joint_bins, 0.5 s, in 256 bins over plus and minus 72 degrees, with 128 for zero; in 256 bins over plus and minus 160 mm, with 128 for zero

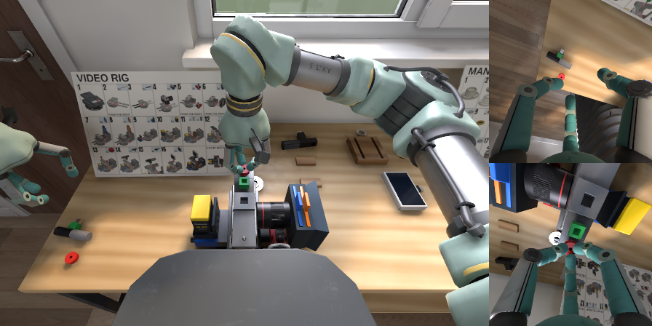R joints 88 13 -74 106 -137 133 146, 424 0 184, 0 0 -100, 21 98 0, 10, tips 0 -13 147, 11 7 147, -11 7 147. L joints 124 77 -114 123 -117 115 -33, 359 396 190, 0 0 -100, 77 -64 0, 48, tips 0 54 146, 18 -11 146, -18 -11 147. Torso joints 287. Base. Head -1 49. Camera 102 2 559, 66 -1 -76, -1 -100 0

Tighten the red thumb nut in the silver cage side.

127 127 129 128 125 131 140 18 128 128 128 128 128 128 128 127 128 128 128 128 128 128 128 128 87 128 128 128 128 128 128 128 128 128 128 128 128 128 128 128
